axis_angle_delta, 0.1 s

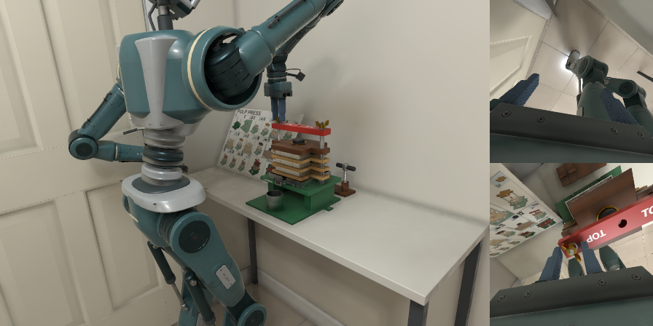R 403 -23 1052, 0 -1 -100, -25 -97 1, 34. L 119 270 716, -3 -11 -99, 29 -95 9, 110. Base. Camera -377 -803 1239, 59 75 -30, 77 -63 -7

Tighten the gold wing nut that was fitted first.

right position: 0.0 0.0 1.3; rotation: -0.49 0.03 -0.87 0.1
left rotation: -0.66 -0.69 0.29 0.1
base: 0.0 0.0 0.0
